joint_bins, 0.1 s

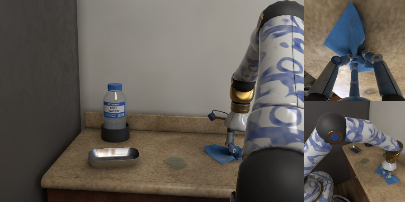R joints 64 44 13 83 -11 55 50, 367 -443 867, 0 0 -100, -14 -99 0, 4, tips 0 -3 147, 11 7 146, -11 7 147. Torso joints 497. Camera -53 336 1250, 71 -66 -24, -67 -74 3

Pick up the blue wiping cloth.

128 128 128 128 128 128 128 78 128 128 128 128 128 128 128 128 128 128
